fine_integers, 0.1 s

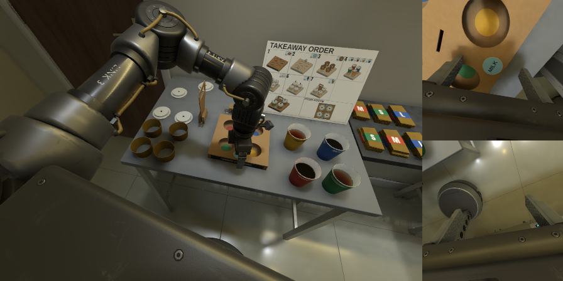R 339 -506 1060, 0 0 -100, 0 -100 0, 110. L 480 71 845, 0 0 -100, -92 -39 0, 100. Base. Head 23 53. Camera 119 29 1379, 56 24 -80, 39 -92 0
33860,-50562,106030,-31411,1,3,11000,47979,7134,84454,-26131,17396,23,10011,0,0,0,3988,9192

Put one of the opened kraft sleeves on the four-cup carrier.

33851,-50551,106038,-31413,1,-1,11000,48119,8362,86241,-26430,16937,28,10011,0,-1,0,3982,9192
